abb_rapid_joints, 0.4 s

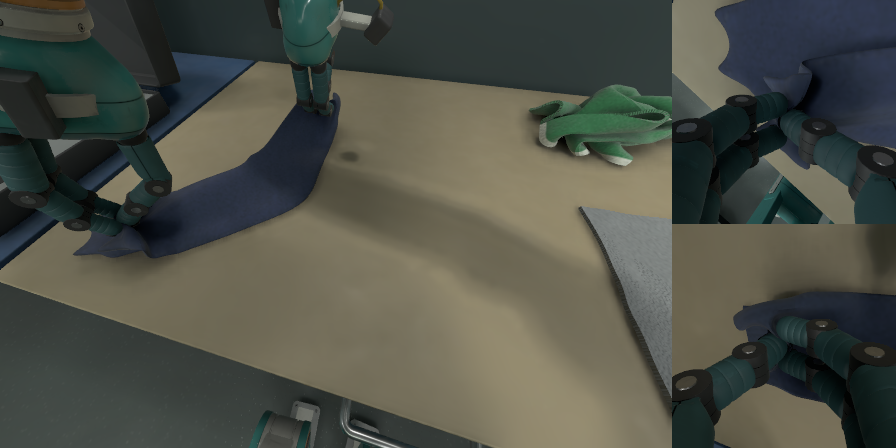R joints 87 9 -76 71 56 -77 -100, 514 130 208, 38 7 -92, -93 -2 -38, 0, tips 0 -7 146, 12 4 147, -12 3 147. L joints 60 66 -67 133 -100 100 27, 257 261 202, -22 25 -94, 57 -75 -33, 0, tips 0 7 145, 12 -6 146, -12 -5 146. Torso joints 478. Base. Head 15 54. Camera 179 19 373, 57 15 -81, 26 -97 0
T_ROB_R: MoveAbsJ [87.3,9.1,-75.5,70.6,55.6,-76.8,-99.5], vmax, fine, tool0;
T_ROB_R: g_MoveTo 0.0;
T_ROB_R: Set_thumb [0.0,-6.8,145.5];
T_ROB_R: Set_index [11.5,3.8,146.8];
T_ROB_R: Set_middle [-11.5,3.1,146.7];
T_ROB_L: MoveAbsJ [60.3,66.4,-67.3,133.1,-100.3,100.4,27.2], vmax, fine, tool0;
T_ROB_L: g_MoveTo 0.0;
T_ROB_L: Set_thumb [0.0,6.7,144.9];
T_ROB_L: Set_index [11.5,-6.0,146.3];
T_ROB_L: Set_middle [-11.5,-5.0,146.4];
Set_torso [478.4];
Set_base [0.0,0.0,0.0];
Set_head [14.9,53.9];

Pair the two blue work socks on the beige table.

T_ROB_R: MoveAbsJ [87.3,2.5,-76.9,60.5,52.3,-72.0,-100.5], vmax, fine, tool0;
T_ROB_R: Set_thumb [0.0,16.3,132.5];
T_ROB_R: Set_index [11.5,-14.5,137.6];
T_ROB_R: Set_middle [-11.5,-14.6,137.6];
T_ROB_L: MoveAbsJ [58.5,68.9,-68.6,129.3,-103.6,98.6,21.3], vmax, fine, tool0;
T_ROB_L: Set_thumb [0.0,-14.6,133.2];
T_ROB_L: Set_index [11.5,11.6,137.6];
T_ROB_L: Set_middle [-11.5,12.7,137.6];
Set_head [14.9,53.8];
